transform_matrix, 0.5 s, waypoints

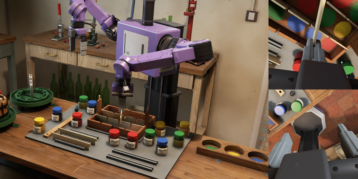R 400 -141 305, 0 0 -100, 0 -100 0, 94. L 411 246 124, 0 0 -100, -74 67 0, 3. Base. Camera 1350 1353 789, -63 -69 -36, -75 66 6
right matrix: 1.000 -0.001 0.000 0.400 -0.001 -1.000 0.000 -0.141 0.000 0.000 -1.000 0.305; gripper: 0.094
left matrix: -0.674 -0.739 0.001 0.411 -0.739 0.674 -0.003 0.246 0.002 -0.002 -1.000 0.124; gripper: 0.003
base: 0.000 0.000 0.000

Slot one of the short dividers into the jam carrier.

right matrix: 1.000 -0.001 0.001 0.400 -0.001 -1.000 0.000 -0.142 0.001 0.000 -1.000 0.305
left matrix: -0.908 -0.420 0.001 0.354 -0.420 0.908 -0.002 0.269 -0.001 -0.002 -1.000 0.100; gripper: 0.000
